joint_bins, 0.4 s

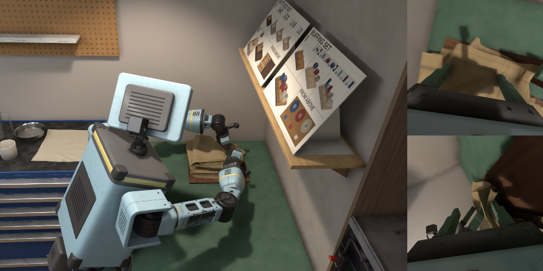R joints 104 3 -87 60 -129 17 127, 701 157 88, 59 72 -36, -38 -15 -91, 70. L joints 111 33 -81 68 68 -71 14, 721 254 69, 42 -2 -91, -35 -93 -14, 105. Torso joints 376. Base. Camera -190 -1099 1241, 40 73 -56, 89 -45 4

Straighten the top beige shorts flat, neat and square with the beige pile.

131 123 124 120 138 124 122 163 128 128 128 128 128 128 128 244 128 128 128 128
